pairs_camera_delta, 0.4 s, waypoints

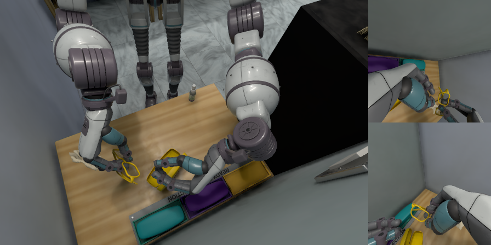R -164 104 534, 43 58 70, -70 70 -15, 0, tips 22 48 152, 34 65 154, 9 66 153. L -62 123 522, -97 -14 19, 7 -94 -34, 5, tips 22 -45 153, 34 -70 154, 9 -70 154. Base. Camera 743, 6 -43 -90

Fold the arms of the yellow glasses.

R: position x=+16 y=+7 z=+19 rotation rx=+10.1 ry=+20.3 rz=+12.2 thumb thumb_x=+3 thumb_y=+18 thumb_z=-7 index index_x=-3 index_y=-14 index_z=-6 middle middle_x=-1 middle_y=-5 middle_z=-2 | L: position x=+0 y=+0 z=+0 grip=+1 thumb thumb_x=+0 thumb_y=+1 thumb_z=+0 middle middle_x=+0 middle_y=+1 middle_z=+0 | base forward=+0 left=+0 turn_left=+0.0
